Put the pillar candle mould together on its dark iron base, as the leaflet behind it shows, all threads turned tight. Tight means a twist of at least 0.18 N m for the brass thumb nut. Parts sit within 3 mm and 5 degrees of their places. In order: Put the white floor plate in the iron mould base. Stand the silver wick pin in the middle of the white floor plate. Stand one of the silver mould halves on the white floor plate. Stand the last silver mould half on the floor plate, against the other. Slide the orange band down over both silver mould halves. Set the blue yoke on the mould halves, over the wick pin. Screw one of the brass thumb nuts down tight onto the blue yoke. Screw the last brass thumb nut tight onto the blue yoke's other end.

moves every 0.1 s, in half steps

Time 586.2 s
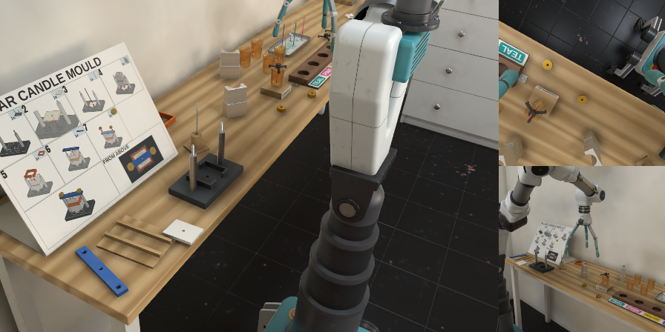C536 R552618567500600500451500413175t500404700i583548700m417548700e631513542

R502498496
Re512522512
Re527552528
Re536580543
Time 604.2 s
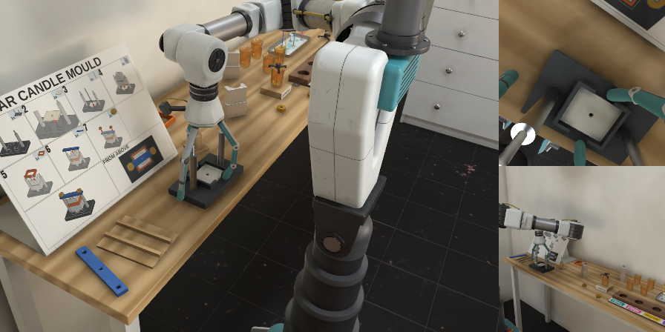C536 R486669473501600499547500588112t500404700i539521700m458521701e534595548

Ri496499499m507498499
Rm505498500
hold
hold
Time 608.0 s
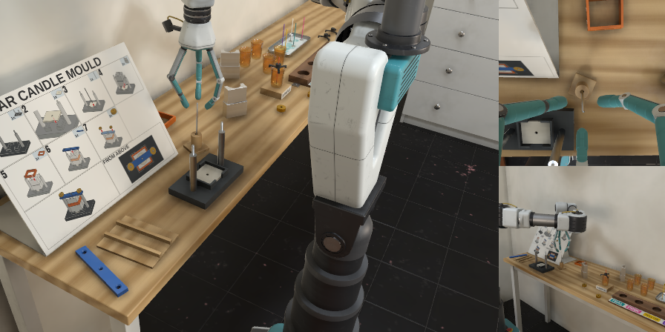C536 R479643511500600500586500551045t500472699i525515700m475515700e555579557

R501530498t500505499i493496498m507496498
R501518498t500517495i479488492m522487492
R501508498t500502499i497498499m503498499
Rt500511497i487493496m512493496
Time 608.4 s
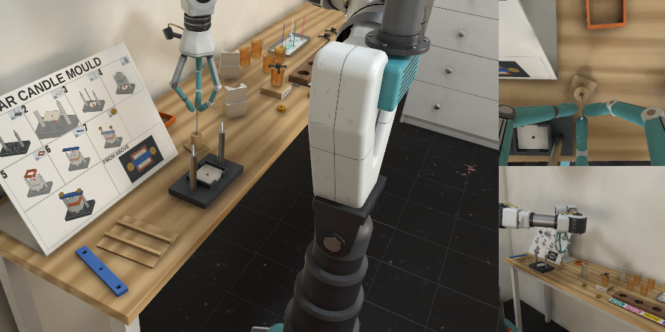C536 R479648511500600500586500551013t500485697i510506696m490506696e555581557

Rt500493503i509505504m489506504
Ri508504503
hold
Rm497502501
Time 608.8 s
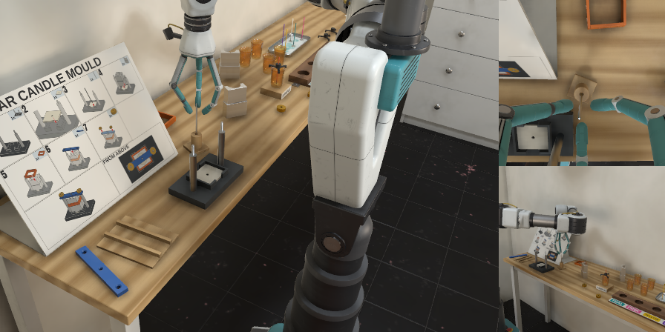C536 R479648511500600500586500551027t500480699i517510699m482510699e555581557

Rt500511501i489494501m511494501
Ri489494501m511494501
Rt500511500i490494500m510494500
hold
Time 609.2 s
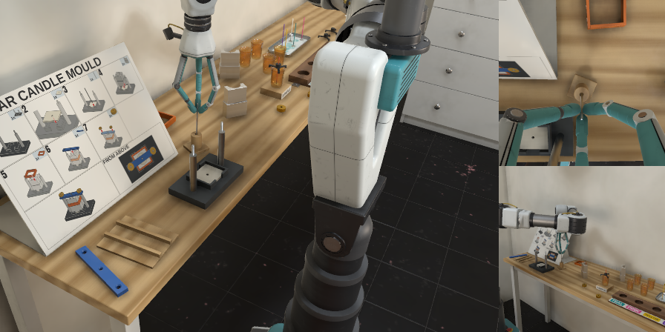C536 R479648511500600500586500551003t500492700i507504700m493504700e555581557

hold
Rt500502499m502499499
Rt500503499i498499499m503498499
Ri497498499
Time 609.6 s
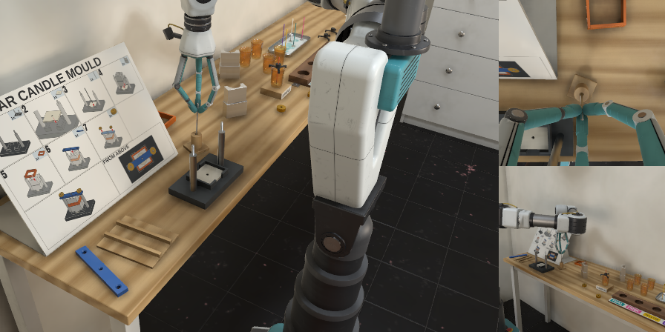C536 R479648511500600500586500551001t500493700i506504700m494504700e555581557

Rt500503498i496498498m504497498
Rt500503498i495498498
Rm505496498
hold
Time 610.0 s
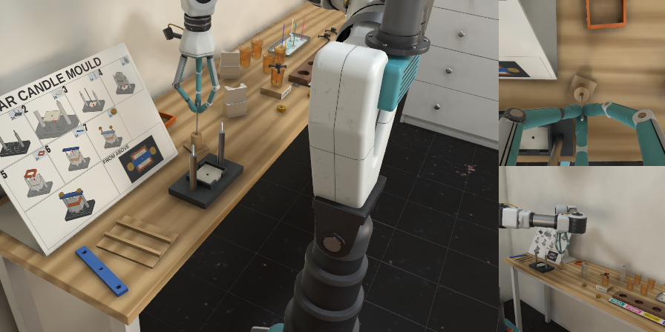C536 R479648511500600500586500551000t500493699i506504699m494503699e555581557

hold
R502486496
R502472496
R499450497
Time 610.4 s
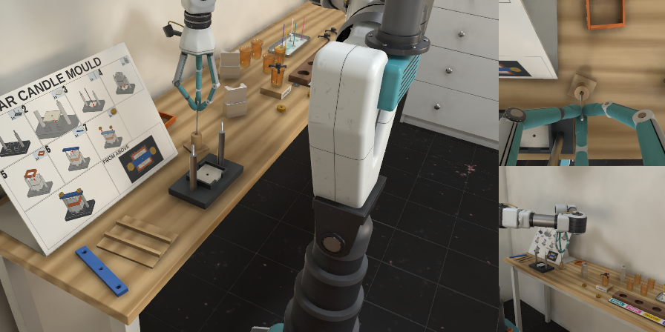C536 R479646511500600500586500551000t500493699i506504699m494503699e555580557

R500432496
R502420490
R506422476
R514440449501502498500
